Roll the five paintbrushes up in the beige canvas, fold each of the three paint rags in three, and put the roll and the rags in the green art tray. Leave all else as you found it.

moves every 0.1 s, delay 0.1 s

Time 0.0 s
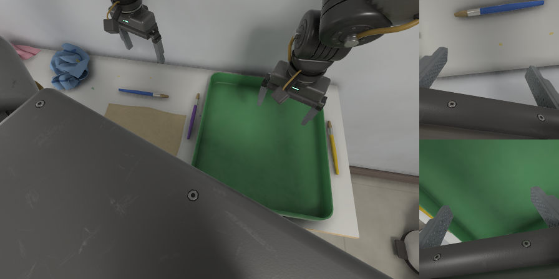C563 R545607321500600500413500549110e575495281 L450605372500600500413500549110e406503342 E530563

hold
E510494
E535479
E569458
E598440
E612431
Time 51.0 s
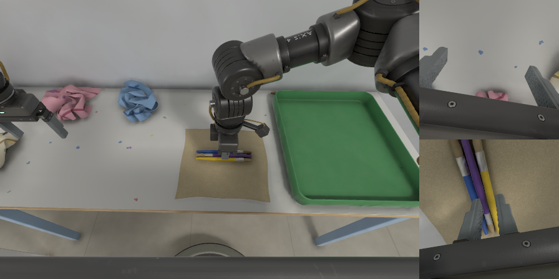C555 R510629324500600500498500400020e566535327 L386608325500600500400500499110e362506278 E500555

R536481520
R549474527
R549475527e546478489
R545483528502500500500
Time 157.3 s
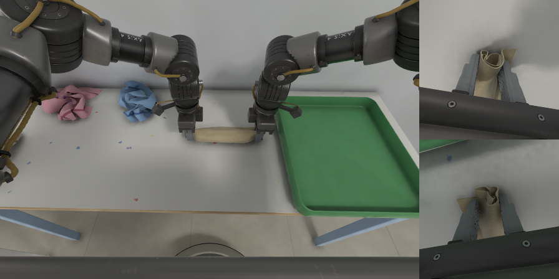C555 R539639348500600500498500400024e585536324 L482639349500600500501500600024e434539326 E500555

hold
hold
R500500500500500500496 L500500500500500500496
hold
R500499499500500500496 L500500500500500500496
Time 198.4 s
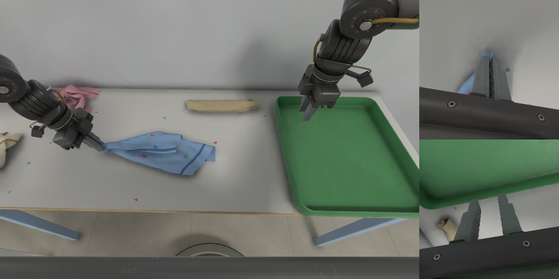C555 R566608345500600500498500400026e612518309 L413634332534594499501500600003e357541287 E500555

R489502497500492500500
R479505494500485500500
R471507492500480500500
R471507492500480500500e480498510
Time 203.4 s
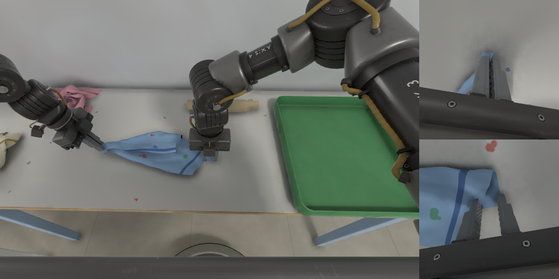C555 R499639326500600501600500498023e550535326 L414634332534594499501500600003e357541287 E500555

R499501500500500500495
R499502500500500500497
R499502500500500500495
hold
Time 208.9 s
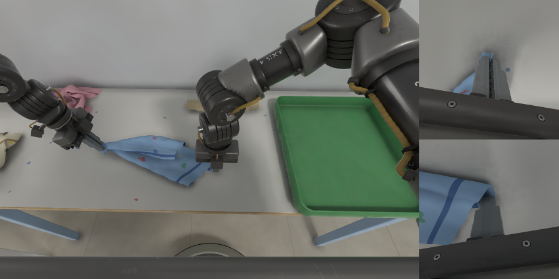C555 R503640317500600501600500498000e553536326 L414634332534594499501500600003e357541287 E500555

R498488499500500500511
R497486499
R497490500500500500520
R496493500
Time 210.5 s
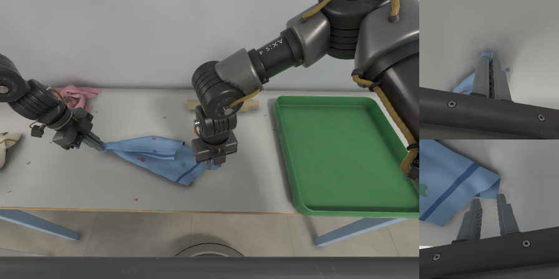C555 R502635317501600500593499537022e551531325 L413634332534594499501500600003e357541287 E500555

R501501501500482500500
R501501501500482500500
R501502501500482500500
R501502501500482500500
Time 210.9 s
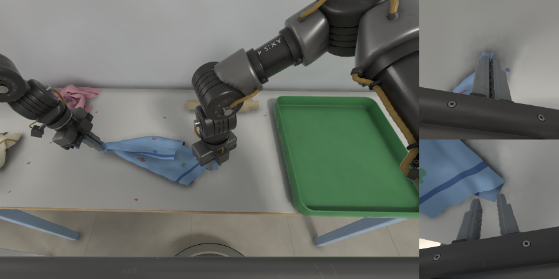C555 R502635317500600500583500556022e551529325 L414634332534594499501500600003e357541287 E500555

R501502501500482500500
R501502501500484500500
R500503500500489500500
R500505500
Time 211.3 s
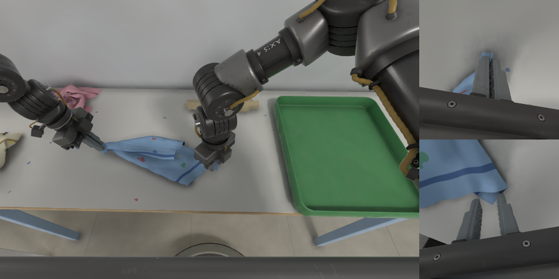C555 R502636318500600500568500573022e551529325 L414634332534594499501500600003e357541287 E500555

R500507500
R500507500
R500505500
hold
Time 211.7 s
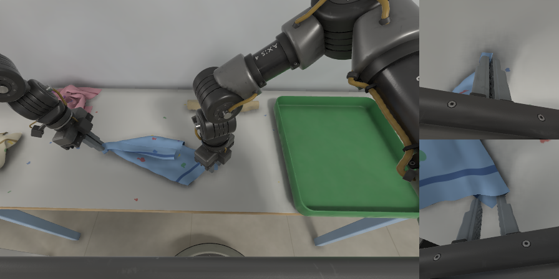C555 R502639318500600500566500575022e550531325 L414634332534594499501500600003e357541287 E500555

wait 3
R501501500
R501502500
R500503499
R500503500
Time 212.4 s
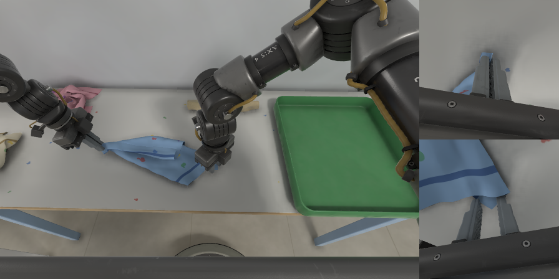C555 R502639318500600500567500575022e550532325 L414634332534594499501500600003e357541287 E500555

R500503500
hold
hold
R500502500499500500497
hold
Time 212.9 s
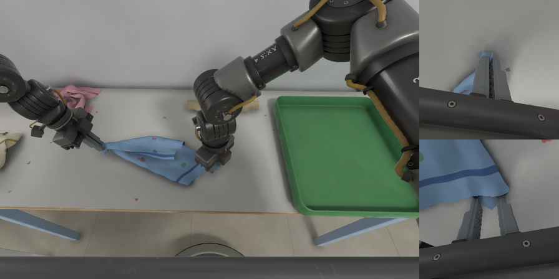C555 R502640318500600500567499575022e550532325 L413634332534594499501500600003e357541287 E500555

R500502500500500500497
hold
hold
hold
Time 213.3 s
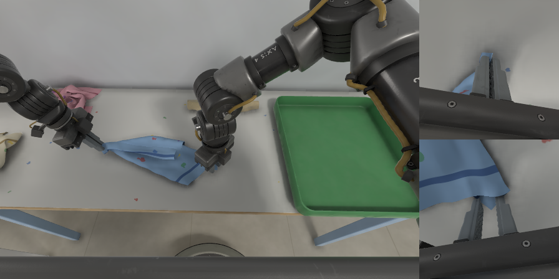C555 R502640318500600500567500575019e550532325 L414634332534594499501500600003e357541287 E500555

R500503500499500500496
hold
R500502500
hold
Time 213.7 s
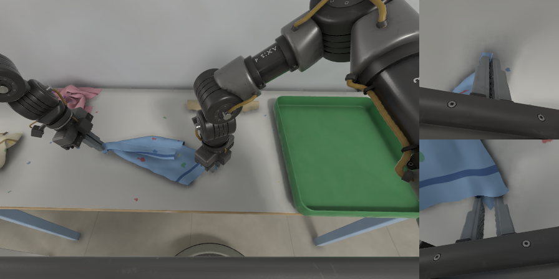C555 R502640318500600500567500575015e550532325 L414634332534594499501500600003e357541287 E500555

R500502500500500500497
hold
hold
hold
R501502499500500500497
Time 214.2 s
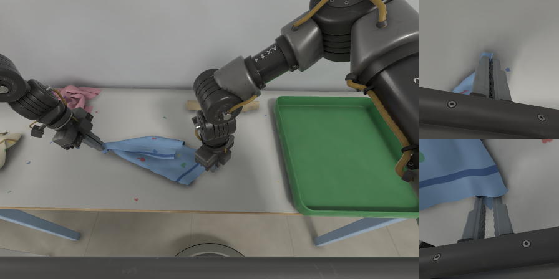C555 R502640318500600500567500575013e550532325 L414634332534594499501500600003e357541287 E500555

R501502499500500500506
hold
hold
R500503500500500499497
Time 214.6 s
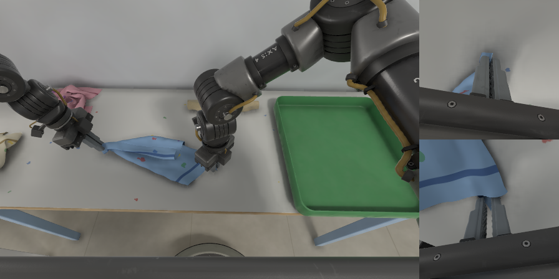C555 R502640318500600500567500575009e550532325 L414634332534594499501500600003e357541287 E500555

hold
R501502500500500500506
hold
R501502500499500500500
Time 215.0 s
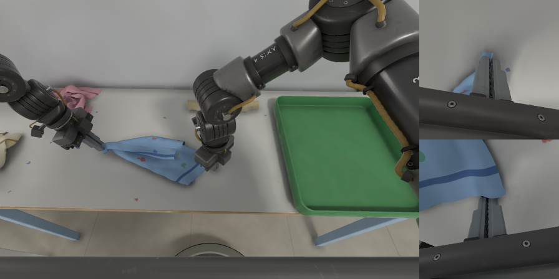C555 R502640318500600501567499575002e550532325 L414634332534594499501500600003e357541287 E500555

hold
R500503499500500500497
R500503500500500500500
hold
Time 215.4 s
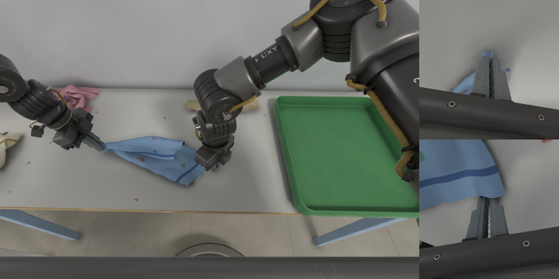C555 R502640318500600500567500575000e550532325 L414634332534594499501500600003e357541287 E500555

R501502500499500500507
hold
hold
hold
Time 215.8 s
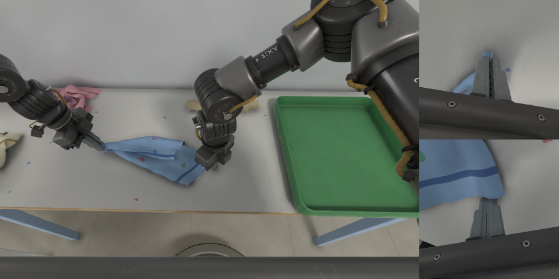C555 R502640318500600500567500575004e551532325 L414634332534594499501500600003e357541287 E500555

R501503500500500499497
hold
R501502500
R500502500500500500507
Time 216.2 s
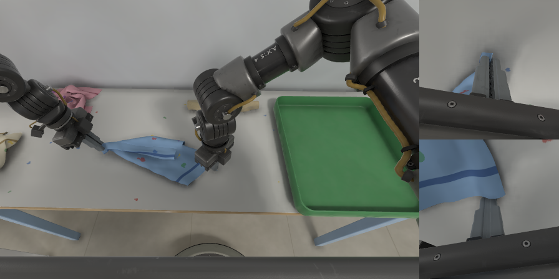C555 R502640318500600500567500575000e550532325 L414634332534594499501500600003e357541287 E500555

hold
hold
hold
R501503500500500500497
hold
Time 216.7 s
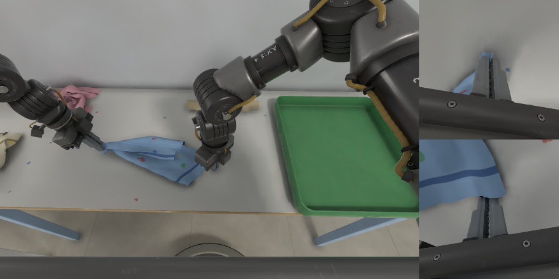C555 R502640318500600500567500575004e550532325 L414634332534594499501500600003e357541287 E500555

hold
R500502500500500500507
hold
hold
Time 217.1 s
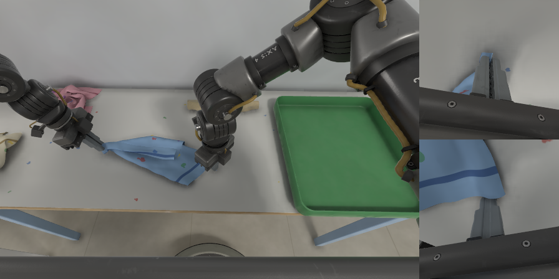C555 R502640318500600500567500575002e550532325 L414634332534594499501500600003e357541287 E500555

hold
hold
hold
hold
hold
hold
R501503500
hold
R501502500
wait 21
R501503500499500499497
hold
R501502500500500500500
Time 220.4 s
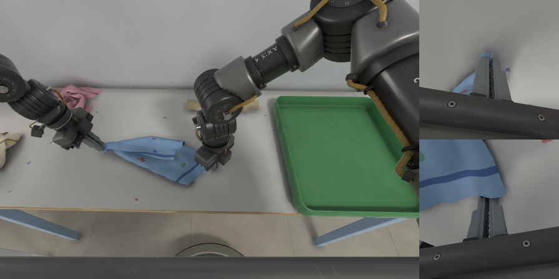C555 R502640318500600500567500575004e550532325 L414634332534594499501500600003e357541287 E500555

hold
hold
hold
hold
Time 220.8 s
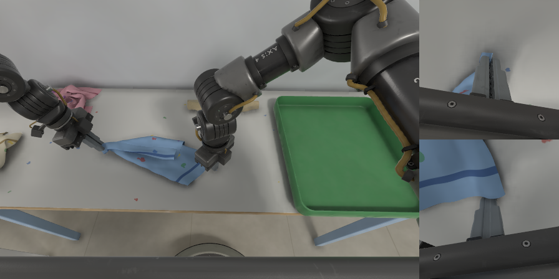C555 R502640318500600500567500575000e550532325 L414634332534594499501500600003e357541287 E500555

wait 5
R500498499
R500493499
R500489500
R500486500
R500486500
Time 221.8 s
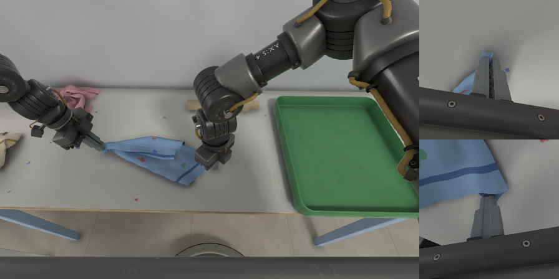C555 R502637318500600500567500575000e551529325 L414634332534594499501500600003e357541287 E500555

R500488500
R501492500
hold
hold
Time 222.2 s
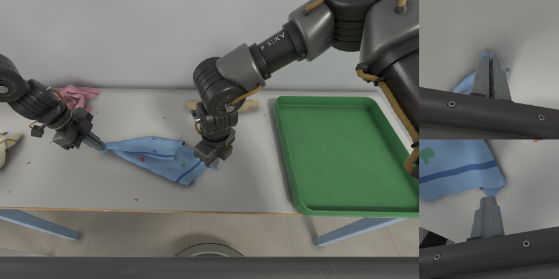C555 R502633318500600500567500575000e552527324 L414634332534594499501500600003e357541287 E500555

hold
R508494502500497503510 L508487500501502500500
R516488503501494507500 L516474500502503500500
R522484505502492510500 L521464500502505500500
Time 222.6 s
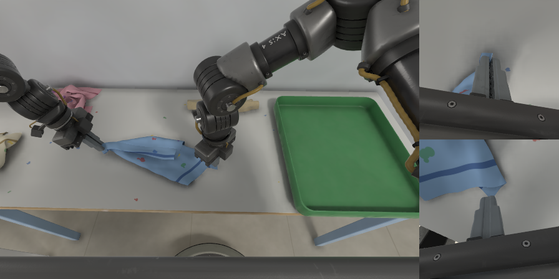C555 R503632318499600500566501575000e554526324 L414633332534594499502500600003e358540287 E500555

R523485504502492511514 L522464499501505500500e507479505
R522485505501492511500 L521465499501505500500
R521485505501492510505 L520467499501505500500
R522484505501492510500 L520466499502505500500
